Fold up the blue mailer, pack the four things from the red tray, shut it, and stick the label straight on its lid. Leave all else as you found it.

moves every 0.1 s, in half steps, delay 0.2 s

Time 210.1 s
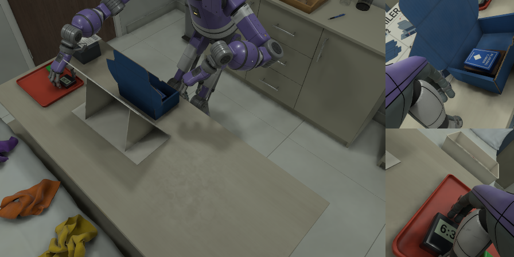C551 R359777545500600500438500421068t515505624i521589625m504589625r487589621e408729631 L505748501500600500597500524032t515477624i521430625m504429625r487429622e586728541

R500500500
Rt500504500i500497500m500497500r500497500
Rt500506500i500495500m500495500r500494500
Rt500506500i500495500m500495500
Rt500505500i500495500m500495500r500495500
Rt500505500i500495500m500495500r500495500
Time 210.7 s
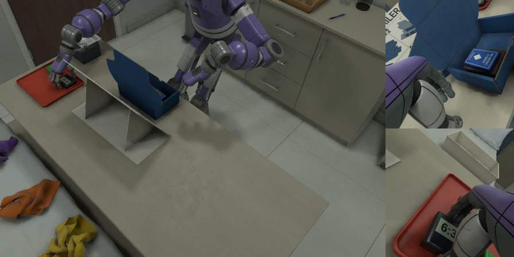C551 R359777545500600500438500421061t515509624i521585625m504585625r487585621e408729631 L505748501500600500597500524032t515477624i521430625m504429625r487429622e586728541

Rt500500501i501500500m500499500r500495500
Rt500508500i500497500m500499500r500499500
Rt501517498i500493499m500498499r500499500
Rt501523497i500489499m500495499r500498500
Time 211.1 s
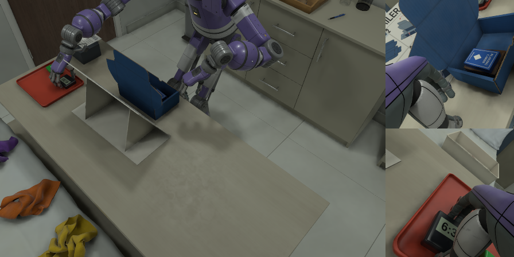C551 R359777545500600500438500421058t515510625i521582625m504582625r487581621e408729631 L505748501500600500597500524032t515477624i521430625m504429625r487429622e586728541

hold
R500498500t500521497i500487499m500492499
R500486500r501497500e491490505
R500468500
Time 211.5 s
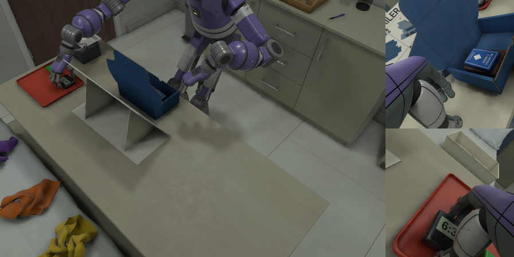C551 R359777545500600500438500421055t516512624i521582625m504582625r487582622e408729631 L505748501500600500597500524032t515477624i521430625m504429625r487429622e586728541

R500444500
R500432500
R500452500
R500482500
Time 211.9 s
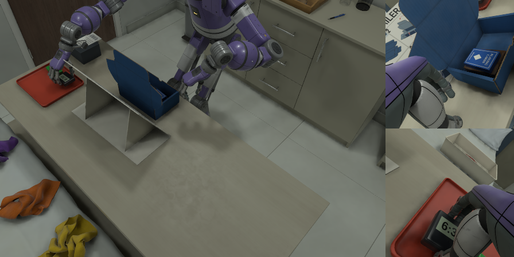C551 R359767545499600500438500421055t516512624i521582625m504582625r488581622e405726632 L505748501500600500597500524032t515477624i521430625m504429625r487429622e586728541

hold
hold
R510458503
R523422507500496500500
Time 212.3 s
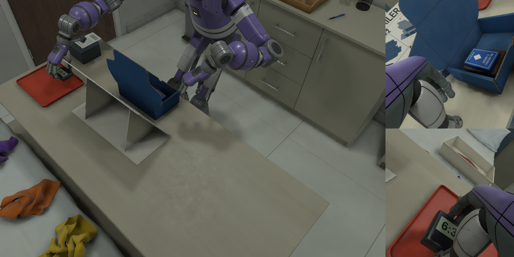C551 R359765545500600500438500421055t516512624i521582625m504582625r488581622e405725632 L505748501500600500597500524032t515477624i521430625m504429625r487429622e586728541

R553434516500490500500
R584472524500484498500
R600492525500482498500
R602498526500482498500
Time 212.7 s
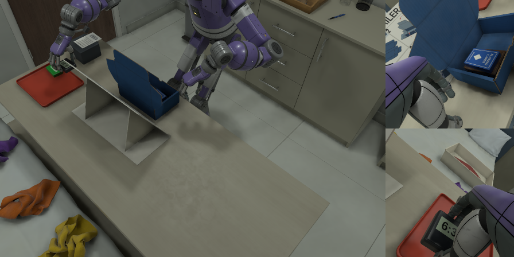C551 R370753548500600500443499418055t516512624i521582625m504582625r488581622e403725638 L505748501500600500597500524032t515477624i521430625m504429625r487429622e586728541

R602502524502480498500t499522497e504518537
R604502524502480500500e505514531
R604502522502480500500
R606502520500482498500
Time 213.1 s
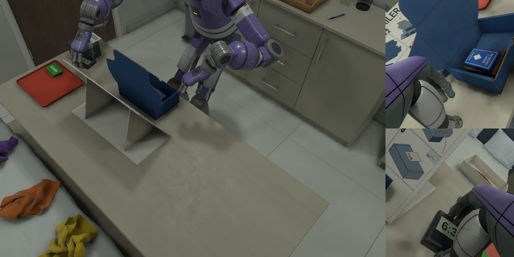C551 R392753553499600500455499411055t515512625i521582625m504582625r488582622e404729646 L505748501500600500597500524032t515477624i521430625m504429625r487429622e586728541

R604502510500486498500
R605504498
R601504481502502498500
R601502465502512498500
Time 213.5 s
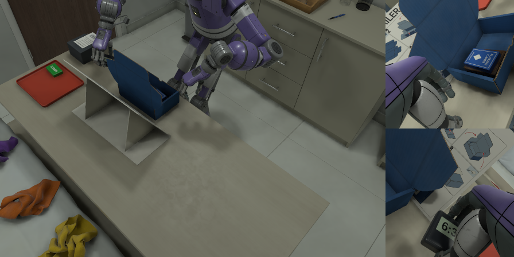C551 R414753556499600500464499407055t515512625i521582625m504582625r488582622e407734647 L505748501500600500597500524032t515477624i521430625m504429625r487429622e586728541

R590502448500524500500
R584502437500530500500
R580504431500534500500e556504396
R574510432500534500500e545484404
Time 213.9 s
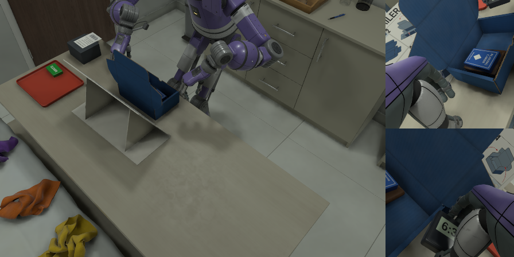C551 R436754544500600500448500415055t515512625i521582625m504582625r488582622e417739629 L505748501500600500597500524032t515477624i521430625m504429625r487429622e586728541

R559536442500526500500e542492434
R539564456500514500500e540512470
R519590476500506500500e530528503
R507596491e518532520
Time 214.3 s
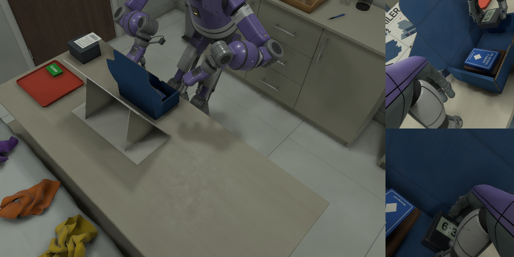C551 R447764533500600501434501425055t515512625i521582625m504582625r488582622e427738614 L505748501500600500597500524032t515477624i521430625m504429625r487429622e586728541

R500572500e507524523
R498542502
R498520502498500500500
R500514502
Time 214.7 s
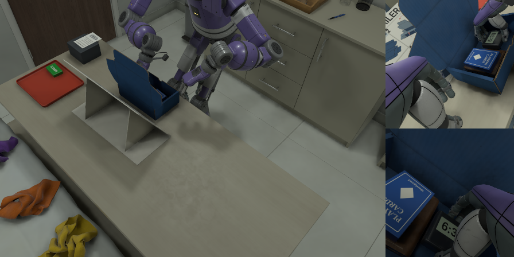C551 R447776532500600501434500425055t515512625i521582625m504582625r488582622e430743617 L505748501500600500597500524032t515477624i521430625m504429625r487429622e586728541

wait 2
Rt500511499i500494500m500497500r500498500
Rt500499500i500499500m500499500r500499500
Ri500501500m500501500r500501500
Rt500499500i500502500m500502500r500502500
Rt500499500i500502500m500503500r500503500
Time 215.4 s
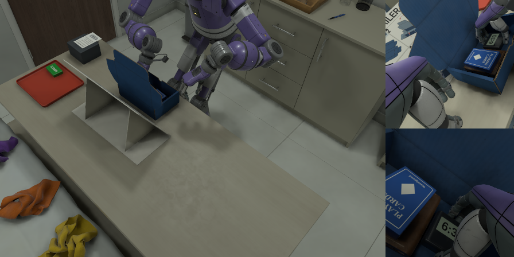C551 R447778532500600500434500425058t515510625i521583625m504583625r488582622e430743618 L505748501500600500597500524032t515477624i521430625m504429625r487429622e586728541

Rt500498500i500503500m500503500r500503500
R500502500t500493500i500507500m500509500r500507500
Rt500494500i500506500m500510500
Rm500509500
Rt500499500m500506500
R500476500
